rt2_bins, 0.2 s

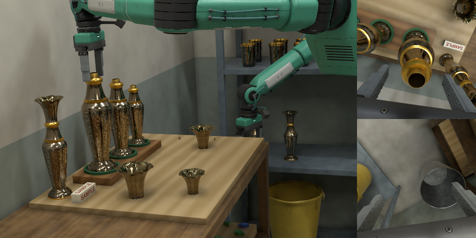R 561 -126 746, 0 0 -100, 0 100 0, 110. L 577 595 1147, 0 1 -100, -47 88 1, 87. Base. Camera -692 1599 1394, 67 -71 -24, -74 -67 -6

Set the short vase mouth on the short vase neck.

0 128 128 128 128 128 128 0 125 127 146 128 128 128 54 128 128 128
